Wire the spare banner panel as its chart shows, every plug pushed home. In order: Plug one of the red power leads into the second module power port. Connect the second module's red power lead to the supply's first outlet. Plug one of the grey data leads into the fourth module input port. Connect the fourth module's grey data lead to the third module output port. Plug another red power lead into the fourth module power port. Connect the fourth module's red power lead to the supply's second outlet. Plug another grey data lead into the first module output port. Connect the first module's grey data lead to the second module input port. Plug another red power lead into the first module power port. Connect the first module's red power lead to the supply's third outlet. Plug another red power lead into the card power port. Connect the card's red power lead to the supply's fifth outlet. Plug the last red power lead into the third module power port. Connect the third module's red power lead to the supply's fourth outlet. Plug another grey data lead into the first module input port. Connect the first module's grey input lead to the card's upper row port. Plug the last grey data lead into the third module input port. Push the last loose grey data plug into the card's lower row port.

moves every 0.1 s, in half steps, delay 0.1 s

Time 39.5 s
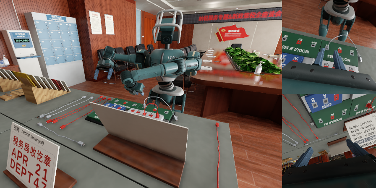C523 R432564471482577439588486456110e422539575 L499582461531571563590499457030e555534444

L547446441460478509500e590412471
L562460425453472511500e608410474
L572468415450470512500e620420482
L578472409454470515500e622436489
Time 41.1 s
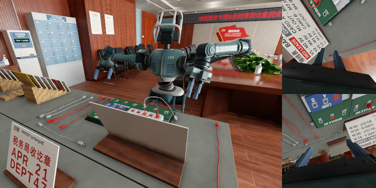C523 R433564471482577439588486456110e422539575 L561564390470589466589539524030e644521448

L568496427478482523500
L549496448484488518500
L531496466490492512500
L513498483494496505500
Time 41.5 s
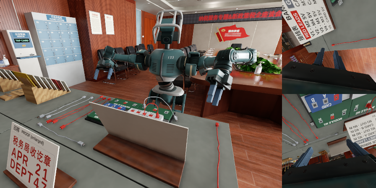C523 R433564471482577439588486456110e422539575 L575563375462577450578556527030e652529452

L504500495498498501500
hold
L500500500
hold
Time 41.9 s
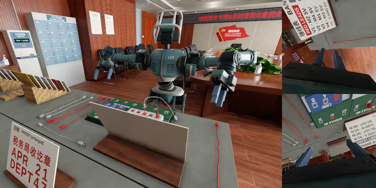C523 R433564471482577439588486456110e422539575 L575563375462577448577557527030e652529452

B500504500
L500500500 B500511499
B501520499
B502527499
B502531499
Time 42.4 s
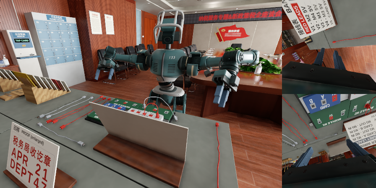C523 R437564469482577439588486456110e429539571 L579563372462577448578557527030e658529448

B502532499
B502532499
B502529499
B501524499
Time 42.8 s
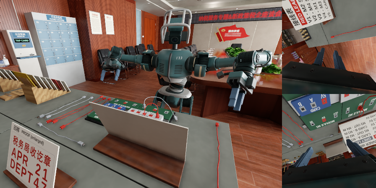C523 R449564462481577439588486455110e440539565 L591563365461577449578557527030e670529441

B501518499
B501510499
hold
hold
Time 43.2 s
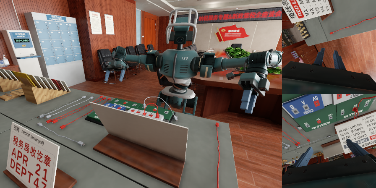C523 R454563459481577439588486455110e445539563 L596563361461577449578557527030e674529438

hold
hold
hold
hold
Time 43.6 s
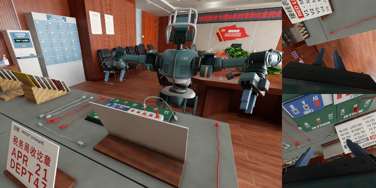C523 R454564459481577439588486455110e445539563 L596563362461577449578557527030e674529438

hold
R515500498502500501460
R533500493504500501460
R562500489507498504460
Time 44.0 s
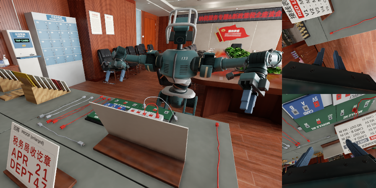C523 R457564458481578440588487455097e444538561 L596563362461577449578557527030e674529438

R586500486511498505460
R606500482515498507460
R618502482517498505460e508442390
R621502480517498505462
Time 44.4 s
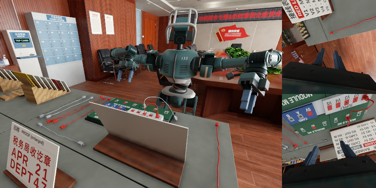C523 R481564455478583449589496455057e444529543 L596563362461577449578557527030e674529438

R623502481517496505500
R621502480517496505500
R621502480517496505500e562446377
R623506481515496505500e578450381
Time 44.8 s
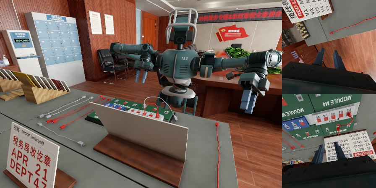C523 R503564451476587458590504457032e454517516 L596563362461577449578557527030e674529438

R618514482515496505500
R614528482517496505500
R612540482518496503500
R605558484516496503500
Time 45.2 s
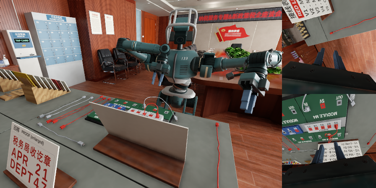C523 R528570448473591468591513460032e473513494 L596563362461577449578557527030e674529438

R596574485516496503500
R585586488518496503500
R578594490518496503500
R567602491516494503500
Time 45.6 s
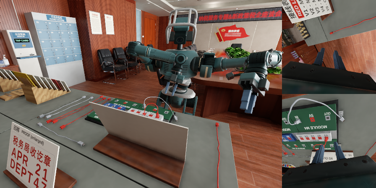C523 R546587445471593480591521464032e492521478 L596563362461577449578557527030e674529438

R557604492516494501500
R547602496516496501500
R537590496512498502500
R526568497506498500500
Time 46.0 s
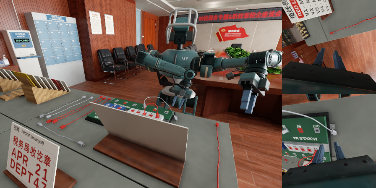C523 R557608444470595489592526469032e505534470 L596563362461577449578557527030e674529438

R515546498504498499500
R506522500
hold
hold
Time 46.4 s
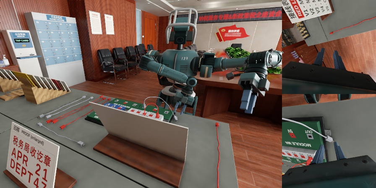C523 R559614444470595491592526471032e507538469 L596563362461577449578557527030e674529438

hold
R498500499499494498493
R496504499496486493500
R494508500493474488500e469492507
R494512500492466485500
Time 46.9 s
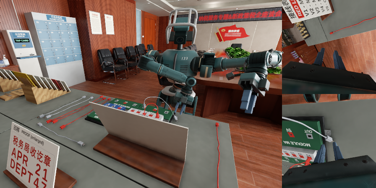C523 R558615443474596487595522476025e503537470 L596563362461577449578557527030e674529438

R493512502491460483500
R493514502491458481500
R493514502491458481500
R495514503491460481500
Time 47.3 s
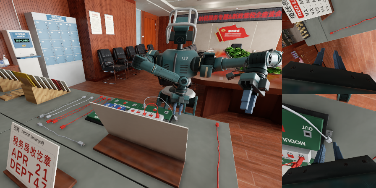C523 R557617444492597476599509504025e492538474 L596563362461577449578557527030e674529438

R495516503492470485500
R497520503495480490500
R499522502498488493500
R500522500
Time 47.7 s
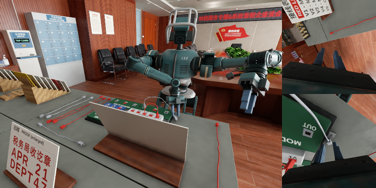C523 R556621444507595471597501524025e485541477 L596563362461577449578557527030e674529438

R498518499500500500500
R500512500500500500474
hold
hold
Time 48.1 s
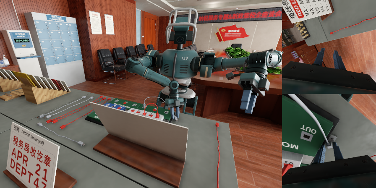C523 R556624444508595471597500525018e485543476 L596563362461577449578557527030e674529438

hold
hold
hold
R500492500
R500482500
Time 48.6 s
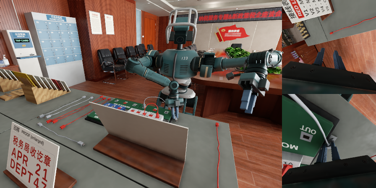C523 R556623444508595471597500525015e485542477 L596563362461577449578557527030e674529438

R500462500
R500444500
R498424501502502501500
R495412503504504499500
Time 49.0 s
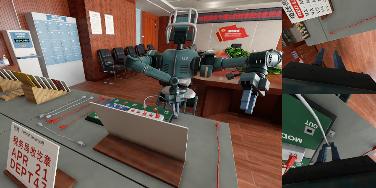C523 R556613444507596471597500524015e483536478 L596563362461577449578557527030e674529438

R488406507509506497500
R479406515517508493500
R466410523524514490500
R456418528529516488500
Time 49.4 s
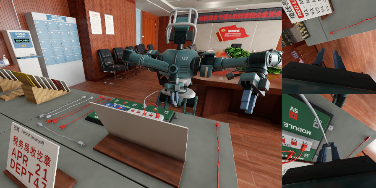C523 R552593447510598481598493518015e477527484 L596563362461577449578557527030e674529438

R443428535533518487500
R434442539535520488500
R424458544536522490500
R418472548538522491500e448508555
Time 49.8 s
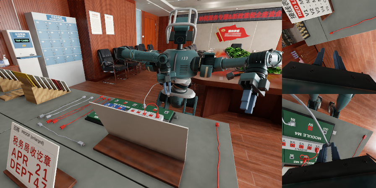C523 R536580457519598506598481498015e465526494 L596563362461577449578557527030e674529438

R413488551538520493500e449512558
R412498551537520495500e453518557
R413514551537518496500e459526552
R415526547536518498500e465528548
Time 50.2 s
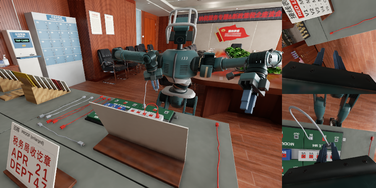C523 R520579466525593525596480481015e455530506 L596563362461577449578557527030e674529438

R415536547535516500500e470530543
R417542546535516500500e476530539
R419544547535514500500
R420544545535514502500
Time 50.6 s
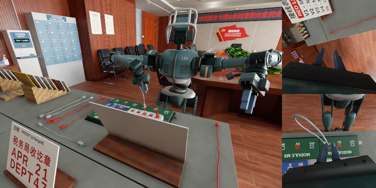C523 R500589477530583548592487464015e449536516 L596563362461577449578557527030e674529438

R424548544534512504500
R432552540532512505500
R445562531526508504500e496524507
R460568521518506503500
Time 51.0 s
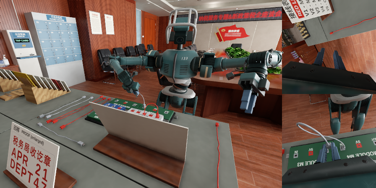C523 R488598483532573560590497456015e447543520 L596563362461577449578557527030e674529438

R478568510
R493560504
R500542500500500500500
R500526500
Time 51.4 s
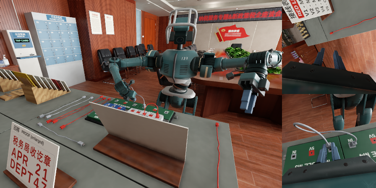C523 R485611485533570563589500454015e447548518 L596563362461577449578557527030e674529438

hold
R500504500
hold
hold
hold
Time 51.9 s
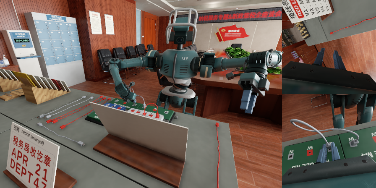C523 R485612485533570563589499454015e447549518 L596563362461577449578557527030e674529438

R499500498502500499500
R499504498505498497500
R499508498
R500510500
R500510500
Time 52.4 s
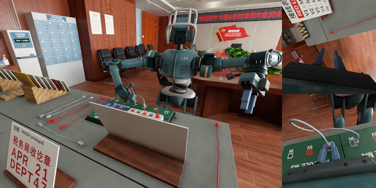C523 R485613484533569565589499455015e448550517 L596563362461577449578557527030e674529438

R500510500
R500510500
R500512500
R500514500
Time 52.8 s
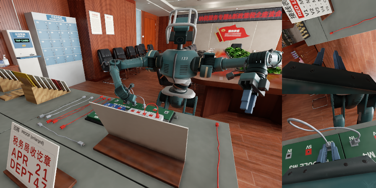C523 R485615485533568565589499455015e448551516 L596563362461577449578557527030e674529438

R500514500
R498516499
R498520499
R500522500
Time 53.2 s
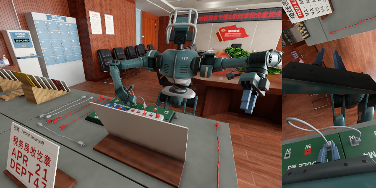C523 R485616484533568566589499455015e448552516 L596563362461577449578557527030e674529438

R500522500
R498524499
R498526499
R498528501
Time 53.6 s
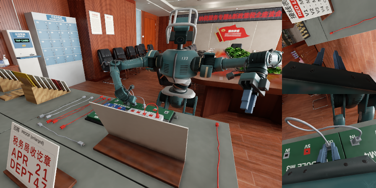C523 R485617484533567566589500455015e449552515 L596563362461576449577557527030e674529438

hold
hold
R498514499 L485500487499504496503
R498504499497502503515 L471500472496508493500
R498500499 L451502454493512488500
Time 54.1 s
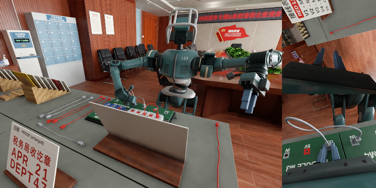C523 R485617484533567566589499455015e449552515 L595563360462577449579556525033e671528436

R500496500 L439504440491518481500
R498488493 L429514430489522476500
R492480485 L428532428487526475500
R484462470e505478483 L438560437487526473500e406506457
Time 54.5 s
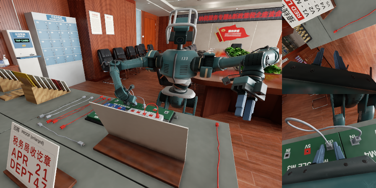C523 R485616484533568565589500455030e449551515 L582565348466579449589545510033e652524426

R479446458498500501500e508468480 L449586447487528473500e417518464
R472434454491506510500 L464606462487528473500
R469432457482512518500 L475616472487528473500
R465436462471520527500 L483624480489528474500
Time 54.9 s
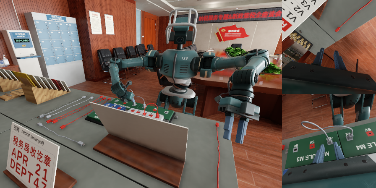C523 R480604475532573561588502452030e449544514 L572584337471580448596527489033e637530419

R465444471461528532500 L486624483489528474500
R463448476454534536500 L489616488491526474500
R463448478451536537500 L490600491492522477500
R465448479450538533500 L494572494494516484500
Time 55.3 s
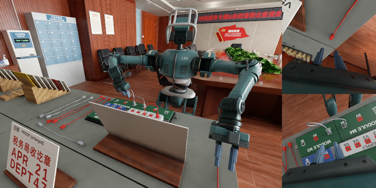C523 R472592469522593531575504434030e445535528 L569608334476582448595508469033e628542416

R463446478447540530500e490476587 L497548495497510491500
R463444478444542525500 L499522498497504495500
R463442478443542522500
R463442478442540518500
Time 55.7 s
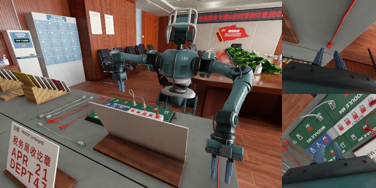C523 R465580465505599488553488416030e444533546 L568617333478582448593501463033e625546416

R462440480441538516500
R466442481445534510500
R469448484450530508500
R478462489463522504500
